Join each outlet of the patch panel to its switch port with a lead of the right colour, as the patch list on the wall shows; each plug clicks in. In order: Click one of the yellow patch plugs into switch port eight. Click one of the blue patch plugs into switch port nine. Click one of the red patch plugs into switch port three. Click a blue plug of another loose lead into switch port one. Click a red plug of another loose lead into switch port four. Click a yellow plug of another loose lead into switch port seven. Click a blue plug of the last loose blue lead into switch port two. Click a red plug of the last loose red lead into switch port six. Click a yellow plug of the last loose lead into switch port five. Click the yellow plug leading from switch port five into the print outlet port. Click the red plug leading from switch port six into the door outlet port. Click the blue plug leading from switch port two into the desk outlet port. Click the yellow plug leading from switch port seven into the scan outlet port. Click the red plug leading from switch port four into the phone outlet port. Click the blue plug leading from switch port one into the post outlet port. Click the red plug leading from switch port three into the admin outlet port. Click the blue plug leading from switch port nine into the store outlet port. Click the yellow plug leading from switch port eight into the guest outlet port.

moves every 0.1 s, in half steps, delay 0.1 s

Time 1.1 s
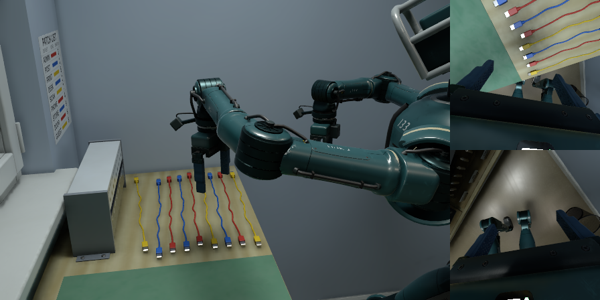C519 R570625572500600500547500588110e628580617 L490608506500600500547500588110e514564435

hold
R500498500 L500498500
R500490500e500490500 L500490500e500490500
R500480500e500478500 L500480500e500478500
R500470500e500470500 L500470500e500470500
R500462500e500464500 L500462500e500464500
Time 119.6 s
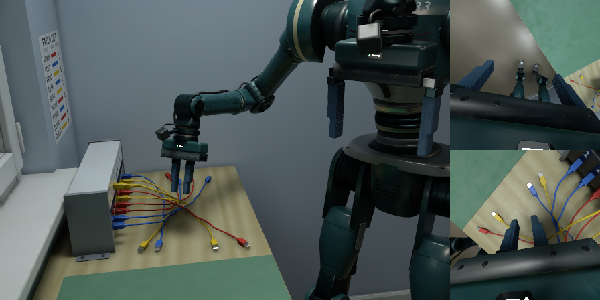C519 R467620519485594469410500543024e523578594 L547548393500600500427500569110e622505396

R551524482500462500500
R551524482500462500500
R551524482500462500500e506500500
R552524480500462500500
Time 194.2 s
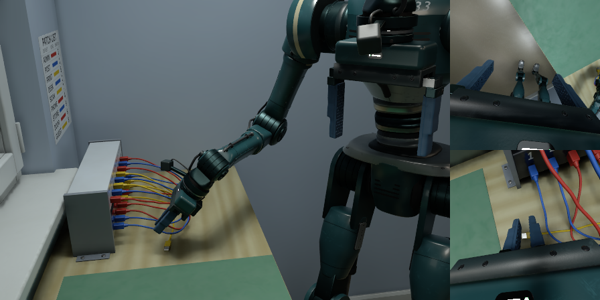C519 R452637505434575501497497600020e530594568 L547548392500600500427500569110e622505396

R502488501507472473500e459474521
R502488501509470474500e455474518
R502488501509472474500e458476511
R504488499509472474500
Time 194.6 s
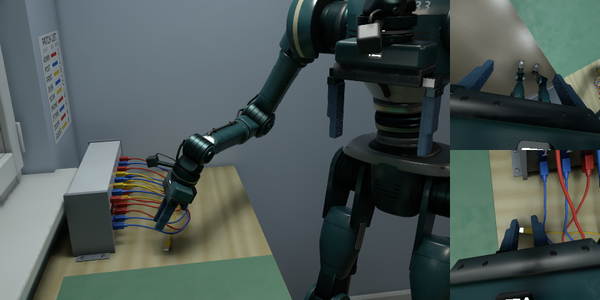C519 R453634505451587494475493597023e521589572 L547549393500600500427500569110e622505396

R504486501509472474500
R504488501507472473500
R503488503507472473500
R503486503509472475500
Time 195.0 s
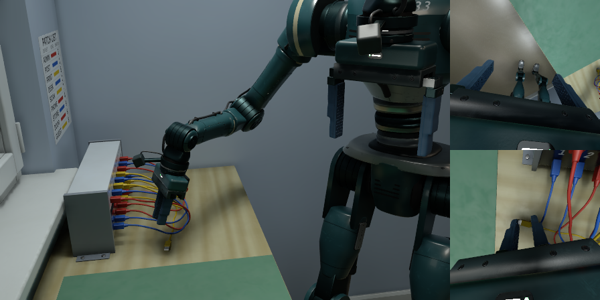C519 R454631505470595491454494589023e513584572 L547548392500600500427500569110e622505396

R505486504509470475500
R505488504509470475500
R504496501507468481500
R504504501506464489500
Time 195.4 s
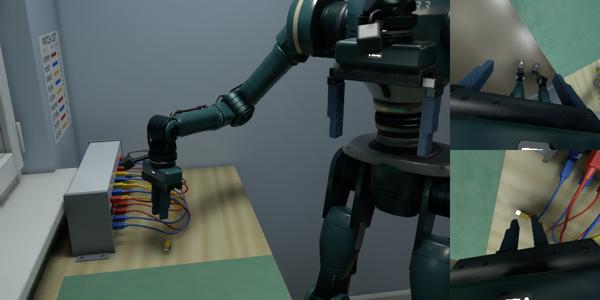C519 R454629506490599493435499576023e506580570 L547548392500600500427500569110e622505396

R505512504503462497500
R505516504501462498500
R505518504500460500500
R504518501500460500500
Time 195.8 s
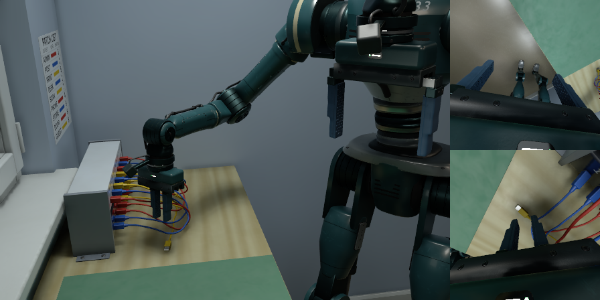C519 R455631506495600493418500558023e504578570 L547548392500600500427500569110e622505396

R506520502500462500500
R504518501498462499500
R506518502500460500500
R504516501500462500500
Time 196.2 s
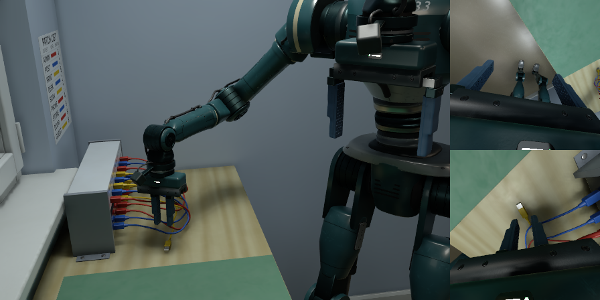C519 R456635507497600491404500528023e503577571 L547548392500600500427500569110e622505396

R503512503500470500500
R502508501500480500500
R502506501500490500500
hold
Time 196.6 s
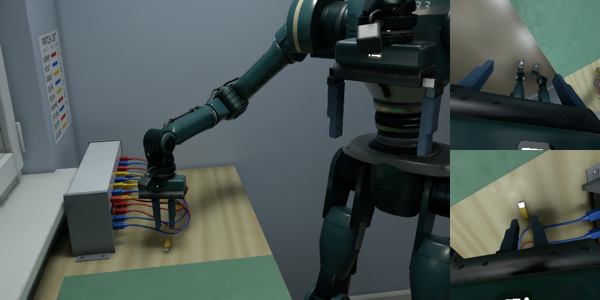C519 R457638507499600492400499508023e502576572 L547548393500600500427500569110e622505396

hold
hold
R503526497500496500500
R504552495500494500500
R504556495500496500500
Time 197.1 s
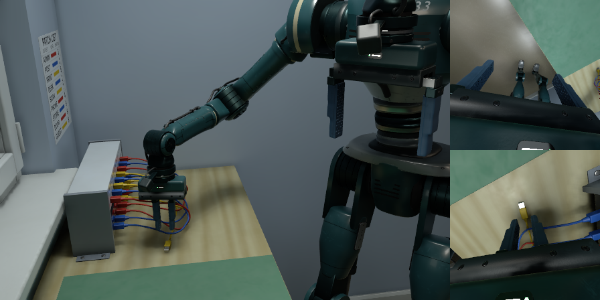C519 R457638507499600491400499507023e503576571 L547548392500600500427500569110e622505396

R501544498
R500528500
R500512500
R500504500
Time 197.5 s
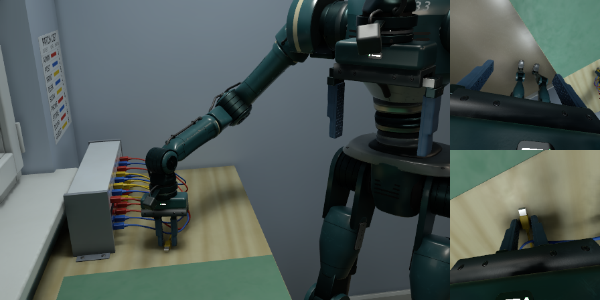C519 R457650507499600491400499505023e504579568 L547548392500600500427500569110e622505396

hold
hold
R501500498500500500477
hold
hold
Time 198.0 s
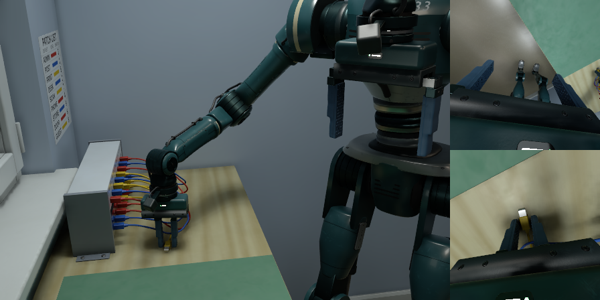C519 R457650507499600491400499505023e505579568 L547548392500600500427500569110e622505396

hold
hold
hold
R509474503500512500500
R524452504500524500500
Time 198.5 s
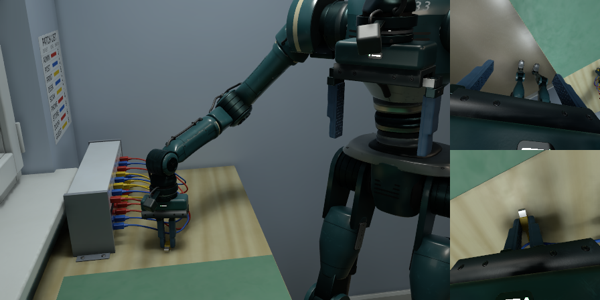C519 R458650506499600491400499505014e505579568 L547548392500600500427500569110e622505396

R554456510500534500500
R580476513500538500500
R594488516500540500500
R594490522500540500500
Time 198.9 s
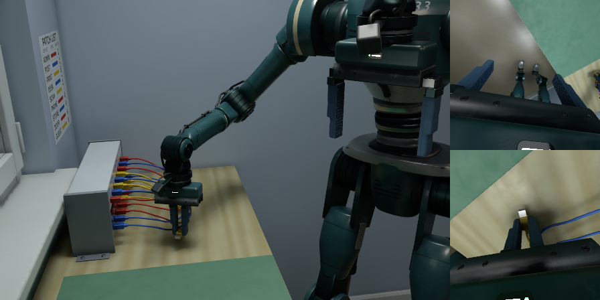C519 R468642508496600492404499527014e509579577 L547548392500600500427500569110e622505396

R581492535500540500500
R564492552501540498500
R542492574501540498500e549482566
R521492592500538500500
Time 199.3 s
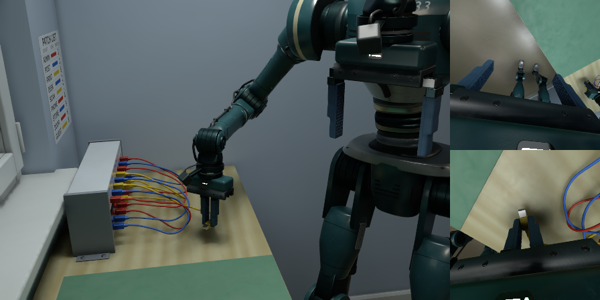C519 R486640516494600493416499554014e519579588 L547549392500600500427500569110e622505396

R503492605500536500500
R492492612500536500500
R487492614500536500500
R487492614500534500500e560460553
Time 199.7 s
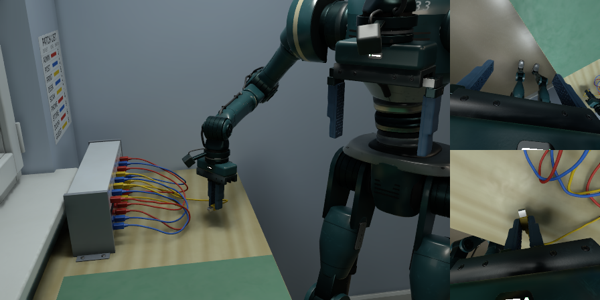C519 R488638537492600494434500575014e529570605 L547549392500600500427500569110e622505396

R487492614502534501500e564468542
R487492614502534501500e563470533
R485492614500534500500e568488518
R484492613500532500500e577518497
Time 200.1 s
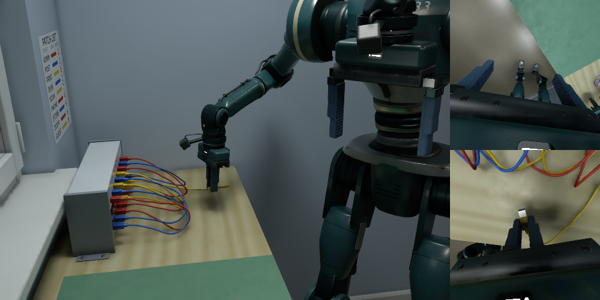C519 R485636561491599495455500589014e542562615 L547548392500600500427500569110e622505396

R482488610503532499500e566528487
R475480606503530499500e543530481
R457466591500526500500e504516489
R439454572500520500500
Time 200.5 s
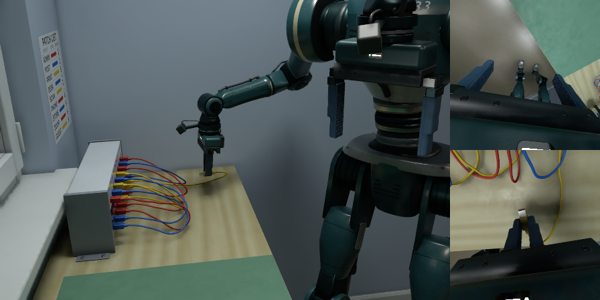C519 R480633585490600497477500597014e556566613 L547548392500600500427500569110e622505396

R423442549
R413436529502504501500
R407440516
R400450512
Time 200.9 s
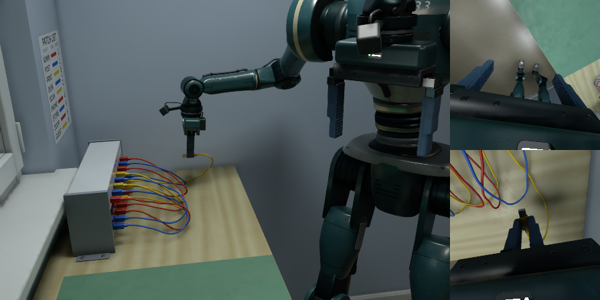C519 R468623596490600498486501599014e545564614 L547548393500600500427500569110e622505396

R394466505500500500500
R390482499
R389500495
R394514493500498500500
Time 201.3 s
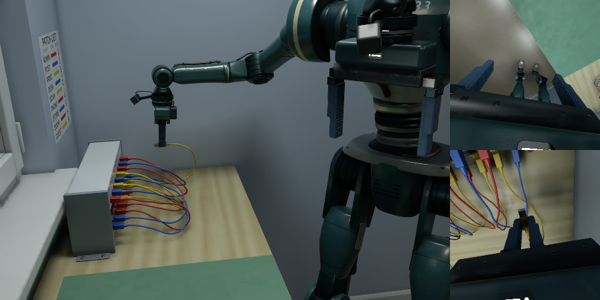C519 R443613598491600498487501599014e523558610 L547548393500600500427500569110e622505396

R417524494
R446528496
R473522497501500503500e473494480
hold
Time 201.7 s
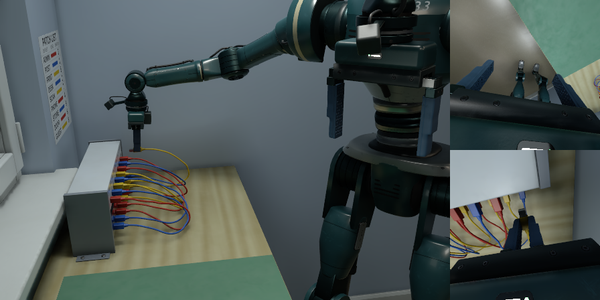C519 R426616597491600498487501599014e505553600 L547549392500600500427500569110e622505396

hold
hold
hold
R492504497
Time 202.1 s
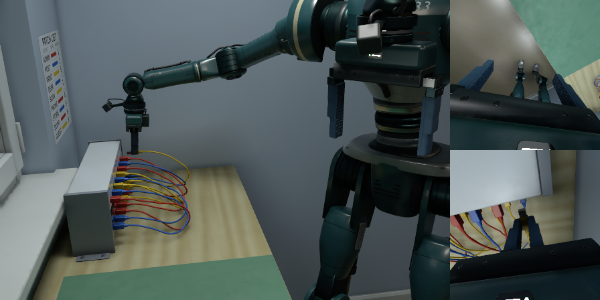C519 R424618597490599498487500599014e504553600 L547548392500600500427500569110e622505396

R484506497498502499500
R482504496
R484502497
R484500497
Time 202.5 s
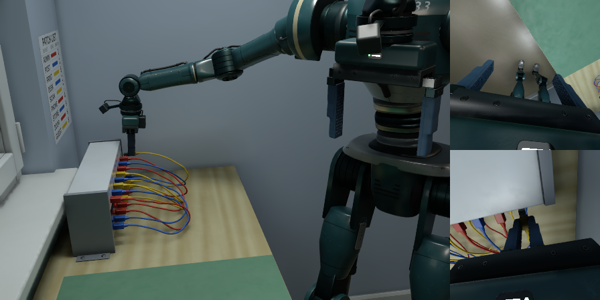C519 R421619597490599497488501599014e501553597 L547548392500600500427500569110e622505396

R480500495
R479502495
R474502495
R466502494
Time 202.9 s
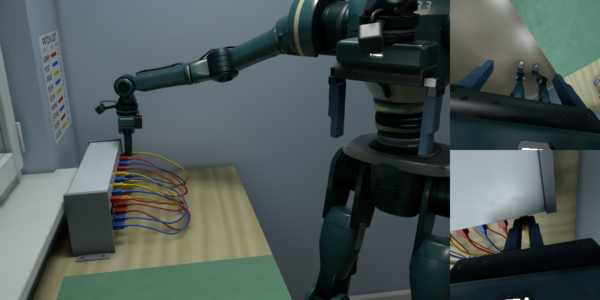C519 R419619597492600498488501599014e497553592 L547548393499600500427500569110e622505396

R458502492500500506500
R457502491
R458502492
hold
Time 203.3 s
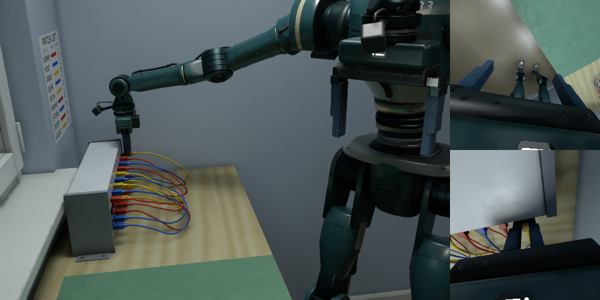C519 R419619597497600499487501599014e493552586 L548548393499600500427500569110e622505396

R467500492
R474500495
R484500497
R487500495
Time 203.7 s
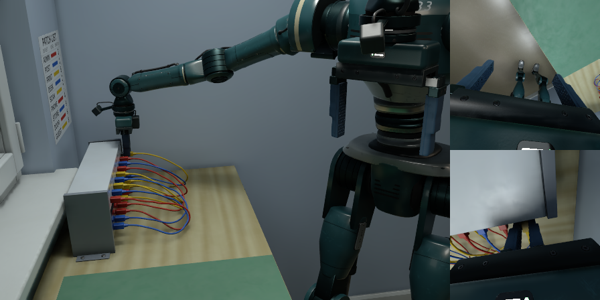C519 R418619597495600499487501599014e493552587 L548548392499600500427500569110e622505396

hold
R485498495
hold
hold
